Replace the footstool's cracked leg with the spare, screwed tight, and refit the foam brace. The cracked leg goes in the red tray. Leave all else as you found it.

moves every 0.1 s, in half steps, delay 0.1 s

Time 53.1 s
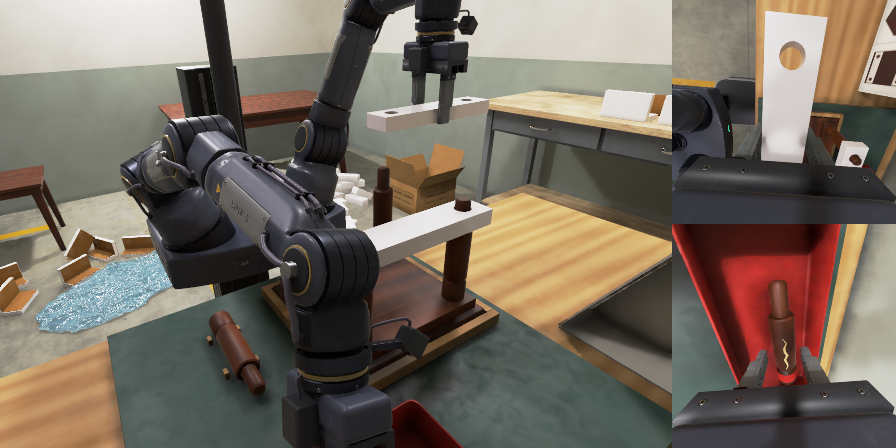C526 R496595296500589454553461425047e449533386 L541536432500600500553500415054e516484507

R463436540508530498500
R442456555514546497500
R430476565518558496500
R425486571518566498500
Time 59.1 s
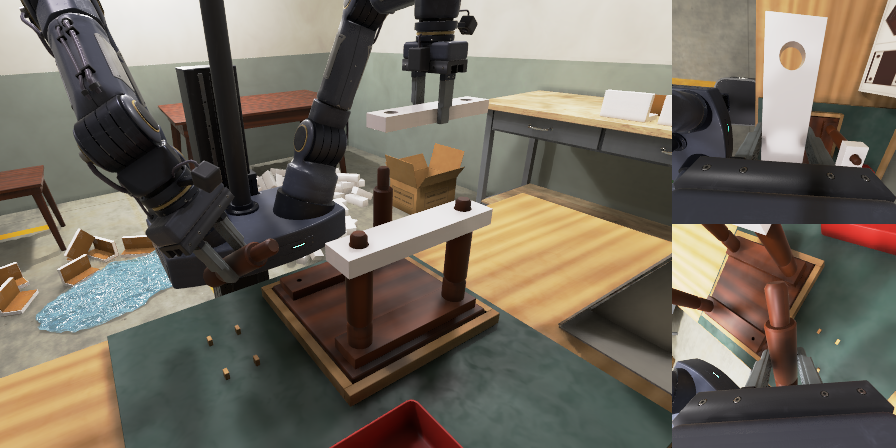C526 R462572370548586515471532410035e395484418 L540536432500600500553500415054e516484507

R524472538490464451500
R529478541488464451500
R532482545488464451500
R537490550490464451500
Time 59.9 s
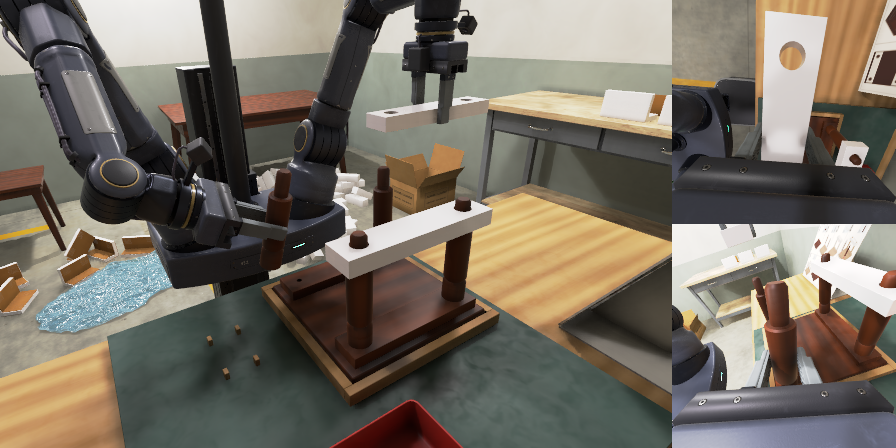C526 R476565388582541541539513409035e393488409 L540536432500600500553500415054e516484507

R518522527495482475500
R509526514497490486500
R502524508
R499516504
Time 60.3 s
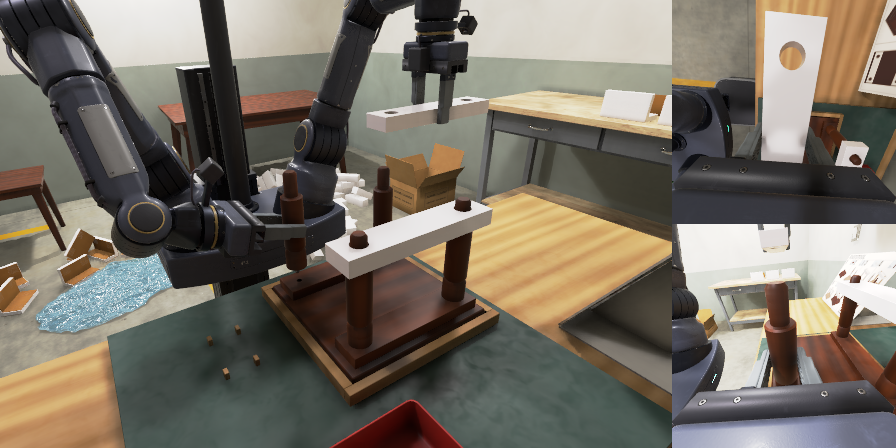C526 R481569394582526551553500415035e399493400 L540536432500600500553500415054e516484507

R498504502498500500500
hold
hold
R498500500
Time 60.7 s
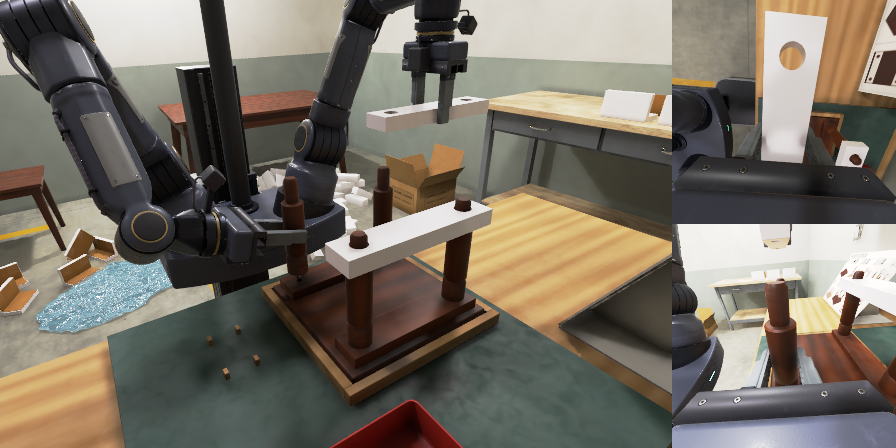C526 R481572394582527551553499415035e400494399 L540536432500600500553500415054e516484507

R500504500
R500506500
R500508502
R498510502
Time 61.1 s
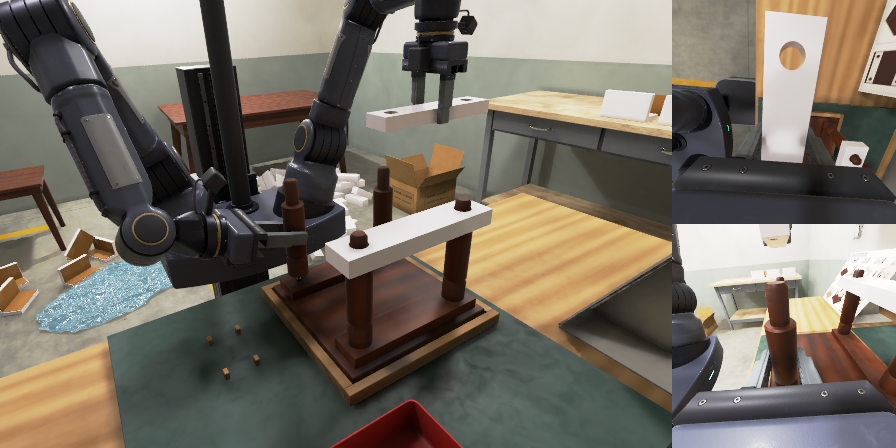C526 R481573394582527551553499415035e400494398 L540536432500600500553500415054e516484507

R498508502
R498506500
R498504500
R498504502
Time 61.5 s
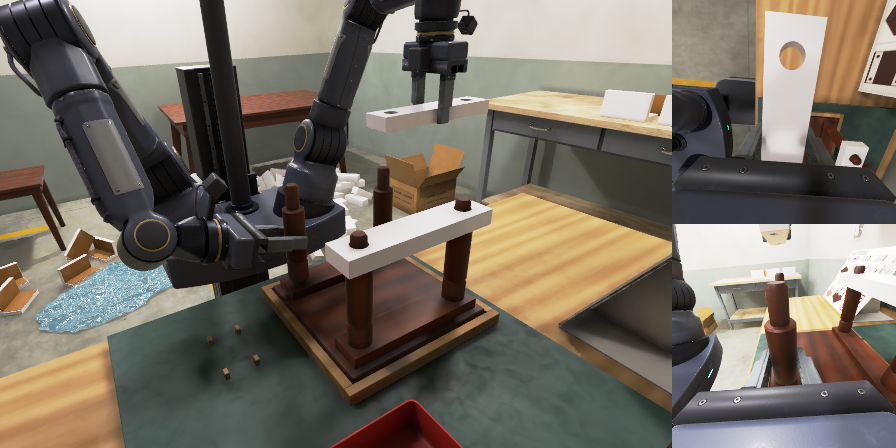C526 R481575394582527551553499415035e401495397 L540536432500600500553500415054e516484507

hold
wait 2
R500498502500500500528
hold
hold
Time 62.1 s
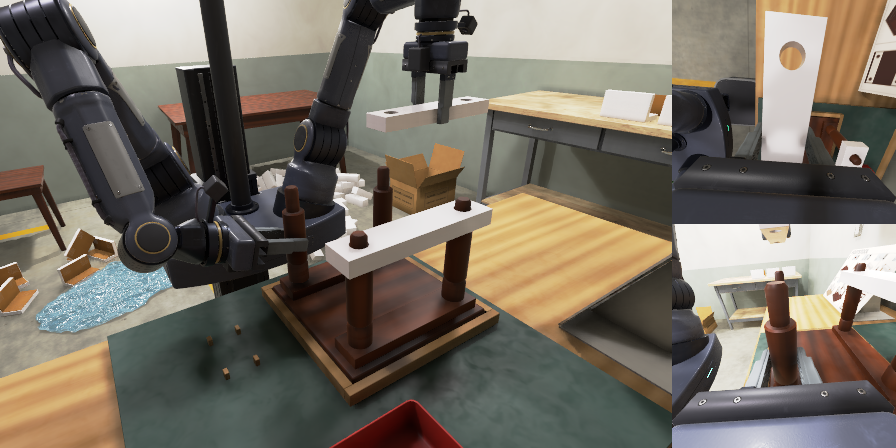C526 R481575394581527551553499415035e401496396 L540536432500600500553500415054e516484507

hold
hold
R498500500
R498498500498500502500
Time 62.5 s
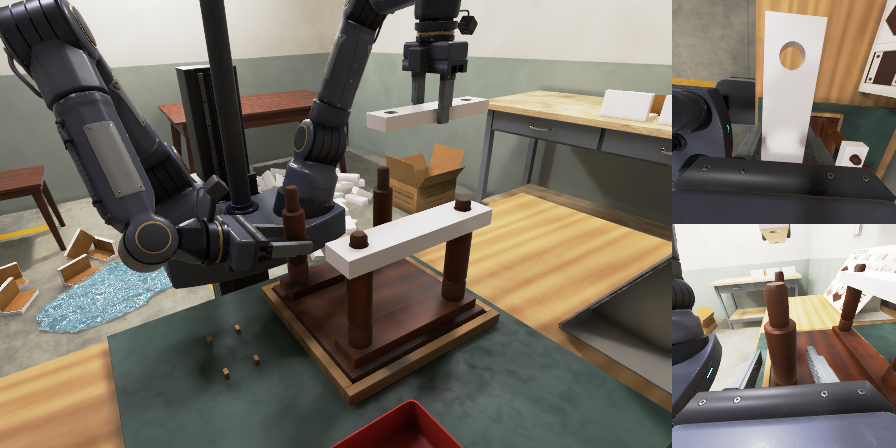C526 R481575394582527551553499415063e401496396 L540536432500600500553500415054e516484507

R498494502494500509500
R501486504486500521500
R501480504479500535500
R499474504472500544500
